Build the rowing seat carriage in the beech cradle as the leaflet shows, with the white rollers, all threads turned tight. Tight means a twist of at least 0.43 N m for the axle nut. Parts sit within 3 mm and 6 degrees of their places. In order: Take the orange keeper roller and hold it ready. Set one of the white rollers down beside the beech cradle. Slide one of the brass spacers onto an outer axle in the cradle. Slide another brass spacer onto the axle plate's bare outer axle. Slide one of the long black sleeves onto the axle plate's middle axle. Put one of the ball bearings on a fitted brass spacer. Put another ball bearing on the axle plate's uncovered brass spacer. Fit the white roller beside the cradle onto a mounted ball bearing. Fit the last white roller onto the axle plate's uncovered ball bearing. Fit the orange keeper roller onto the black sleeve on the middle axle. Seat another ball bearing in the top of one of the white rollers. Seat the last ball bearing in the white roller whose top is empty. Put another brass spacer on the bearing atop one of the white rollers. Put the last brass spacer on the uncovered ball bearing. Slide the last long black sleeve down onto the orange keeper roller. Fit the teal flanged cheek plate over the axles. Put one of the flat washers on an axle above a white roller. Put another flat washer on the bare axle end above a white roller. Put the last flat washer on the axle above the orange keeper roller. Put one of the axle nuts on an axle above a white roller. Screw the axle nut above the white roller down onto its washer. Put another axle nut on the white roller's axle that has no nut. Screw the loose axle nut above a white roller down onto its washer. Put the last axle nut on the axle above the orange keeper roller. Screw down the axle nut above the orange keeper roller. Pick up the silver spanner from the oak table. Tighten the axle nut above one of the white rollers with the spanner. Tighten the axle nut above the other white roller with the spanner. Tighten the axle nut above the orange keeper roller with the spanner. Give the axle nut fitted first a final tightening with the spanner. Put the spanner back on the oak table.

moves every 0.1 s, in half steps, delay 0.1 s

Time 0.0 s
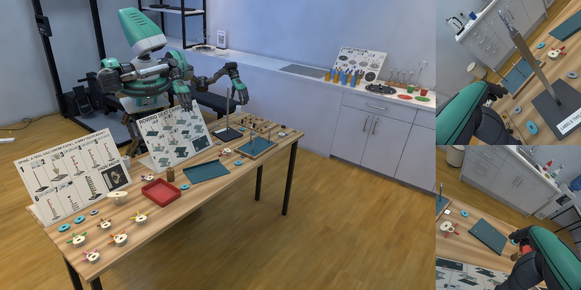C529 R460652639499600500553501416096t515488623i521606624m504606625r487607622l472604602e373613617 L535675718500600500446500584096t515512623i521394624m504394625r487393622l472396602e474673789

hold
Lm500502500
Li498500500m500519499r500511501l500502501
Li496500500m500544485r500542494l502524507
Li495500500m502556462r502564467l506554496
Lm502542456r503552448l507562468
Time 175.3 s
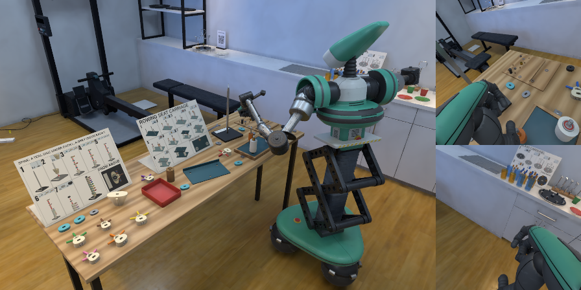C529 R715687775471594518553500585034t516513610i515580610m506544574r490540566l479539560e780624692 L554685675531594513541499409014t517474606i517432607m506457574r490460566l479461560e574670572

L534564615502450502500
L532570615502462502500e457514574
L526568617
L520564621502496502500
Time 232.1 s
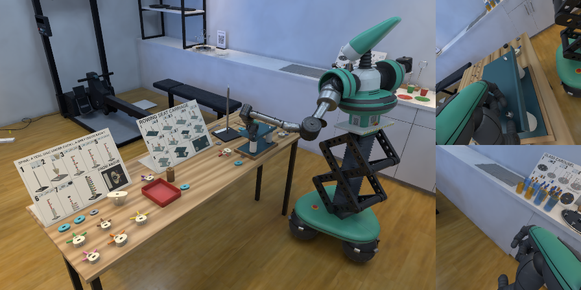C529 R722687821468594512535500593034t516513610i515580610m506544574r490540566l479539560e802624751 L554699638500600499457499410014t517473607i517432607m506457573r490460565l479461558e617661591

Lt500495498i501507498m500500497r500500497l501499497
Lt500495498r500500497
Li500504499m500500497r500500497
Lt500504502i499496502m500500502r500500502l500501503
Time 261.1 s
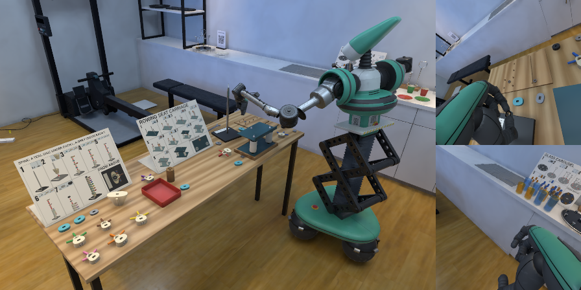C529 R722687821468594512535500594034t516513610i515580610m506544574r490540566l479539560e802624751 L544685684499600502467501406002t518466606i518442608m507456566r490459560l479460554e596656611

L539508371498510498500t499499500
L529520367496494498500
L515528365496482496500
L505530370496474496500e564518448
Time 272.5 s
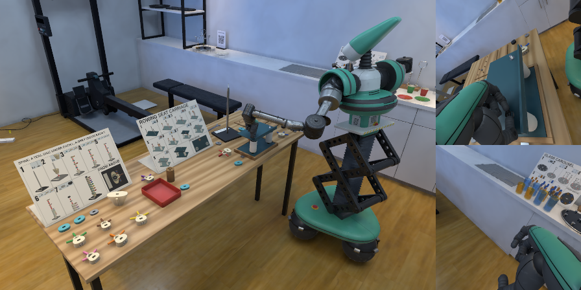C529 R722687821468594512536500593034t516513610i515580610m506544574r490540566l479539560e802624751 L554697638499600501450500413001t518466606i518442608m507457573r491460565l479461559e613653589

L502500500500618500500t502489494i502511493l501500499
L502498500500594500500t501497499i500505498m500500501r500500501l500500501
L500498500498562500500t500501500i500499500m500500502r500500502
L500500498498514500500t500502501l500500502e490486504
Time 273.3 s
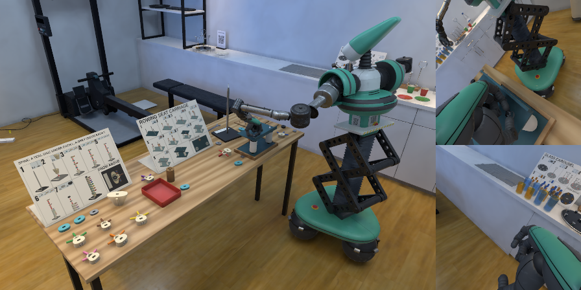C529 R722687821468594512535500593034t516513610i515580610m506544574r490540566l479539560e802624751 L554697638499600500418499442006t518468606i518439608m507457573r491460565l479461559e609650592

L500500496502382500500t500498501i500503500m500500501r499500501l500500501
L500498496502404500500t500498500i500502499
L500500498502436500500t501492497i502508496m500500499r500500499l500500499
L500500500500486500500t500497500i500501500m500499501r501500500l501500500
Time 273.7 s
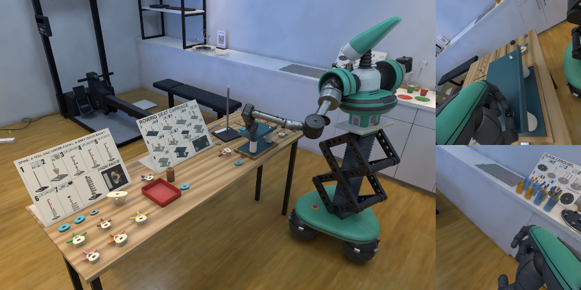C529 R722687821468594512536500593034t516513610i515580610m506544574r490540566l479539560e802624751 L554697637500600500479500402004t518467606i518440607m507457574r490460566l478461559e623658585

L500500502500532500500t500496498i501505498m500500499r500500499l501500499
L500500502500576502500t501489494i502511494m500500497r500500497l500500498e441466520
L500502504500606502500t502483490i504517490l500500497
L502500502500620500500t502485491i503515491m500500497r500500497
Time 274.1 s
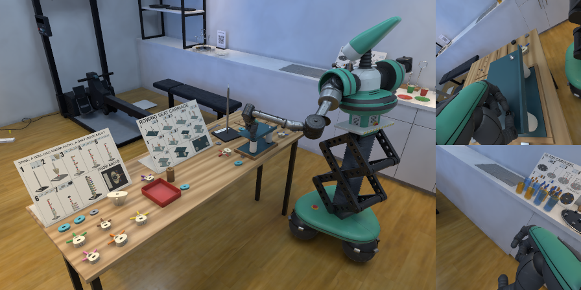C529 R722687821468594512536500593034t516513610i515580610m506544574r490540566l479539560e802624751 L554697638499600500451500413001t518465606i519441607m507457572r490460564l479461557e613653589

L502500502500618498500t501488494i502512494m500500498
L500500502500596498500t500496498i501504498m500500501r500500501l500500501e443454538
L500500500500564500500t500501500i501499500
L500500500500514500500i500498500
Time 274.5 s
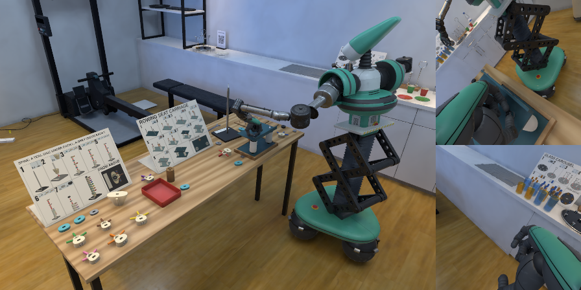C529 R722687821468594512535500593034t516513610i515580610m506544574r490540566l479539560e802624751 L555697638500600501405500469001t519465606i518441607m507457570r490460563l479461556e602644596

L498502500500468500500t500503501i500497500
L498502498500424500500t500504501i500497500e539528471
L500500496500396500500i500497500m500500501r500500501l500500501
L500498496500380500500t499502499i499498500m500500502
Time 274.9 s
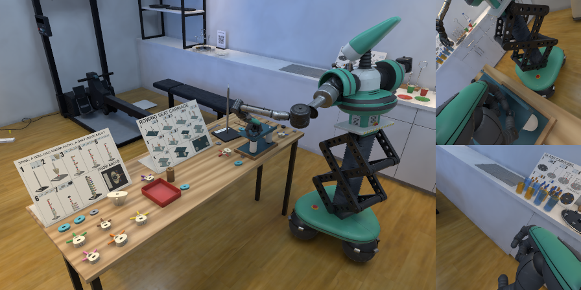C529 R722687821468594512535500593034t516513610i515580610m506544574r490540566l479539560e802624751 L554698638499600500418500442006t519468607i519438607m507457571r490460563l478461557e609649592

L500498498500382500500t499497500i499502501m500500503r500500503l501500502e589552457
L500500498500404500500t499495500i500504501
L500500498502436500500i501505500
L500500500502486500500t500499499i500502499r499500500
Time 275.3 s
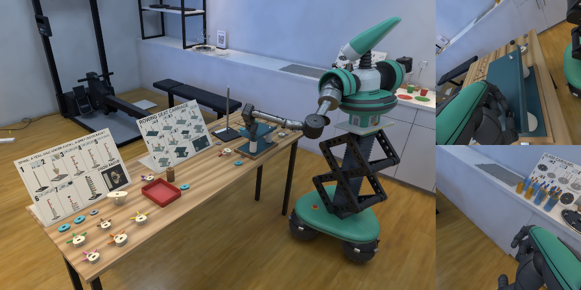C529 R722687821468594512536500593034t516513610i515580610m506544574r490540566l479539560e802624751 L554697638500600500479500402003t518466607i518439608m507457574r490460566l479461559e623658585

L500500500500532500500t501493496i501507496m500500498r500500498l500500499
L500500502500576502500t502487492i502512492m500500497r500500497l500500497e439466522
L500500504500606502500t502484491i503514491m500500497r500500497
L502500504500620500500t502486492m500500497r500500497l501500497
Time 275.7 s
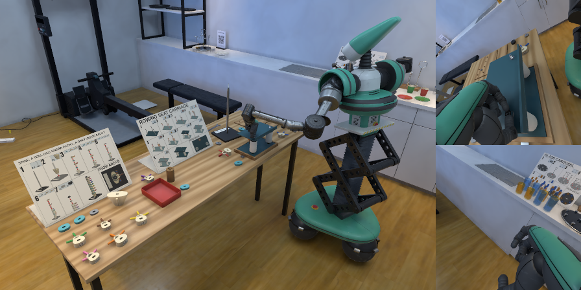C529 R722687821468594512536500593034t516513610i515580610m506544574r490540566l479539560e802624751 L554697638499600500451500413001t518465606i518441607m507457572r490460564l479461557e613653589

L502498502500618500500t501488494i502511494
L502498502500596498500t500496498i500504498m500500501r500500501l500500501e445454536
L502498502500562498500t500501500i499500500
L500498500498514500500t500502500i500499500
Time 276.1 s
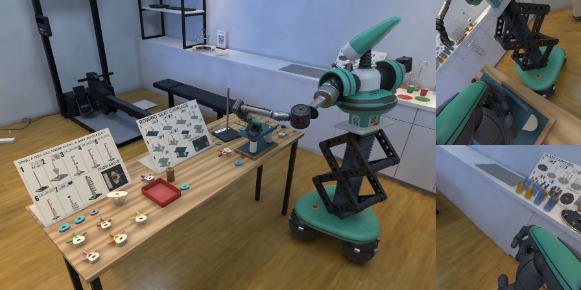C529 R722688821468594512535500593034t516513610i515580610m506544574r490540566l479539560e802624751 L555697638500600501405500469001t518465606i518441607m507457571r490460563l479461556e602644596

L500500500498470500500t500503500i500497500
L500502498500426500500t500503500i500497500
L498502498500394500500i500497500e563542458
L498500496500380500500t500502500m500500501r500500501l500500501
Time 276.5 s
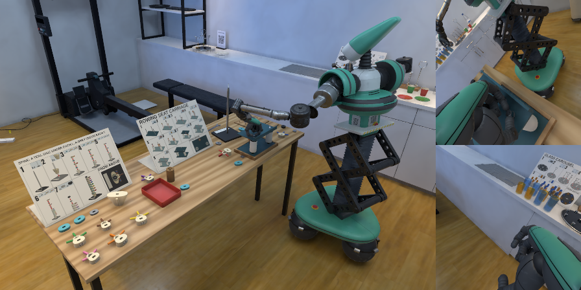C529 R722687821468594512535500593034t516513610i515580610m506544574r490540566l479539560e802624751 L554698638500600500418500443005t518468606i518438607m507457572r490460564l479461557e609650592

L500498496500382500500t500497500i500503500m499500503r500500502l500500502
L500498496502404500500t500498499i500502499m499500502
L500498498502436502500t500492497i501507497m500500499r500499499l501500500
L500500500500486502500t499498500i500503500m500500501r500500501l500500501
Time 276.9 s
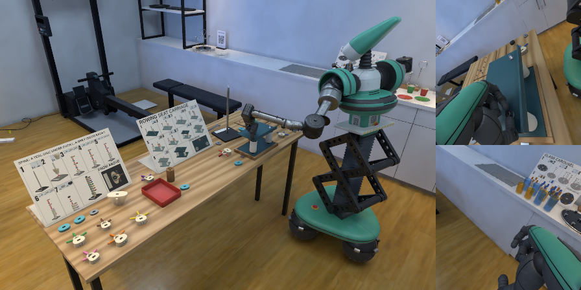C529 R722687821468594512536500593034t516513610i515580610m506544574r490540566l479539560e802624751 L554697638500600500473500404004t518467606i518439607m506457574r490460566l478461559e621657586

L500500502500532500500t500496499i501505499m500499500r500500499l501500500e474484507
L500502502500576500500t501489495i502511495m500500498r500500498l500500498
L500502502500606500500t502483490i503515490
L502502502500620500500t502484491i503514491m500500497r500500497l501500497e412446545
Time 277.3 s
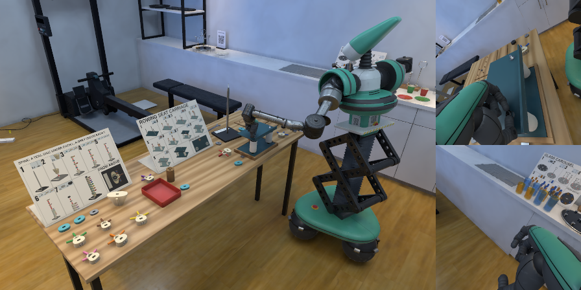C529 R722687821468594512535500593034t516513610i515580610m506544574r490540566l479539560e802624751 L554697638499600500459500409001t518465606i519441607m506456573r490460565l479461559e618655587

L502502502500618500500t502487493i502512494l501500499
L502500502500596500500t500496498i500504498m500500501r500500501l500500501
L500500500500564498500t500501500i501500500
L500502500500514498500t500502500i500499500
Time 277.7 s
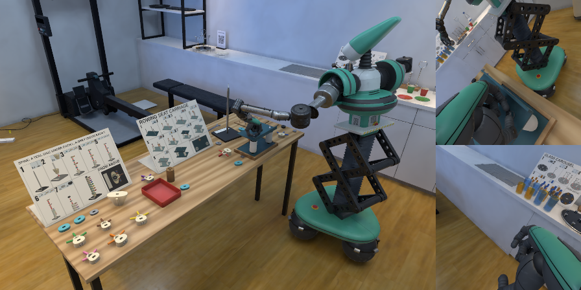C529 R722687821468594512536500593034t516513610i515580610m506544574r490540566l479539560e802624751 L555697638499600501407500464001t518465606i519441607m506457570r490460562l479461556e603646595

L500502500498470500500t500503501i500498500
L498502498498426500500t500504500i500497500e539526471
L498500496500394500500
L500500496500380500500i499497500m500500501r500500501l500500501
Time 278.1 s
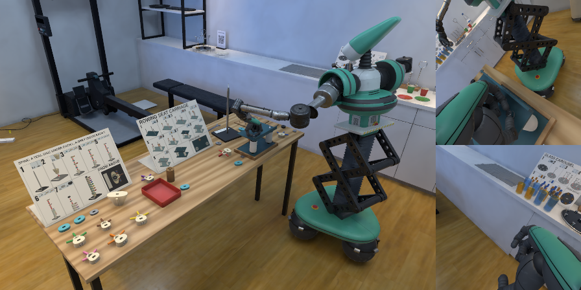C529 R722687821468594512535500593034t516513610i515580610m506544574r490540566l479539560e802624751 L554698638500600500418500443005t518468606i519438607m506457572r490460564l479461558e608650592

L500498496500382500500t499497501i499502501m500500503r500500502l500500502e590550455
L500498498500404500500t500498500i500502500m500500502
L500498498502436502500t500492497i501508497m500500499r500500499l500500499
L500500500502486502500t500497500i500503500m500500501r500500501l500500501
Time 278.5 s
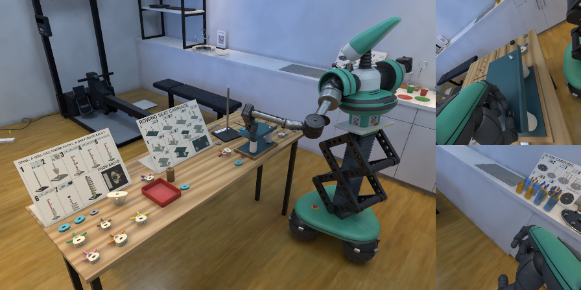C529 R722687821468594512535500593034t516513610i515580610m506544574r490540566l479539560e802624751 L554697638500600500473500404004t517467607i518439608m506457574r490460565l478461559e621656586

L500500500500532500500t501496498i501505498m500500499r500500499l501500500
L500502502500576500500t501496498m500500498r500499498l501500499e441468522
L500502504500606500500t501494497i501506497r500500497l501500497
L502500502500620500500i501507497m500500497r500500497
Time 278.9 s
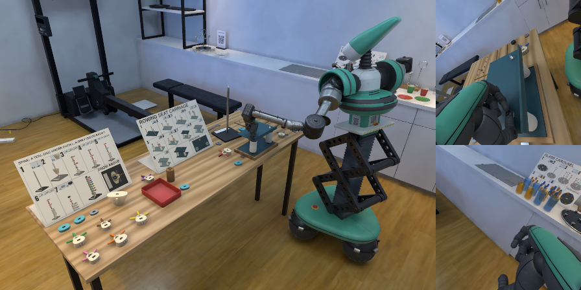C529 R722687821468594512536500593034t516513610i515580610m506544574r490540566l479539560e802624751 L554697638499600500451500413001t518465605i519441607m506457572r490459564l479461558e613653589

L502500502500618500500t500495498i500505498e426446545
L502500502500594500500t500498499i501502499m500500501r500500501l500500501
L500500500500562500500t500501500i500499500
L500500500500514500500t500502500i500498500
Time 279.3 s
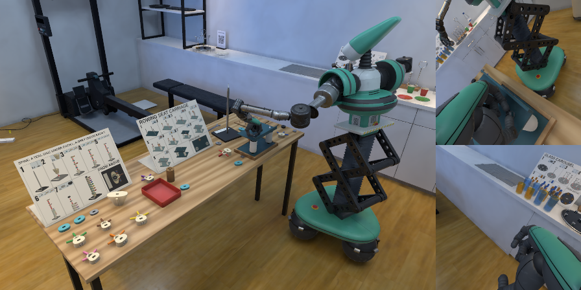C529 R722687821468594512535500593034t516513610i515580610m506544574r490540566l479539560e802624751 L555697638499600501405500469001t518465606i519441607m506457571r491460563l479461557e602644596

L498502498498470500500t500503501i500498500l500500501
L498502498500424500500t500503500i500497500e537530473
L500500498500394500500m500500501r500500501
L500498496500380500500
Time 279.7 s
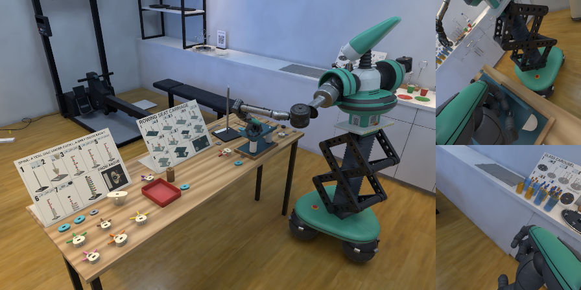C529 R722687821468594512535500593034t516513610i515580610m506544574r490540566l479539560e802624751 L554698638499600500413499451005t518468606i519439607m506457572r491460564l479461558e605647594

L500498496500384500500t499501500i499499500m500500502r500500501l500500501e585548457
L500498498502424500500i499499501r500500501
Lr499500501
Lt500501501
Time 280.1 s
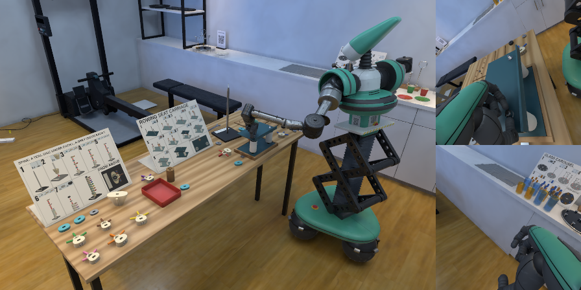C529 R722687821468594512536500593034t516513610i515580610m506544574r490540566l479539560e802624751 L554697638500600500470500405007t517469606i518437607m506457574r491460565l479461559e620656586

L498500500500500500500r500500501
L500500500500496500500t500498501i500503500r500500501
L500500500500478500500t500495500i500505500
L500502500500466500500i501505500
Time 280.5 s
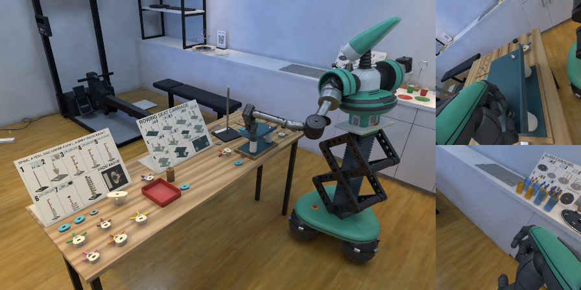C529 R722687821468594512536500593034t516513610i515580610m506544574r490540566l479539560e802624751 L554697638500600500471500404007t517469607i518437608m506457574r490460566l479461559e621656586

L500502498500490500500
L500500500500532500500t501497498i501504498r500500499
L500500502500576500500t502490494i502511493m500500497r500500497l500500498e437466522
L500500504500606500500t502484490i503516489l501500497
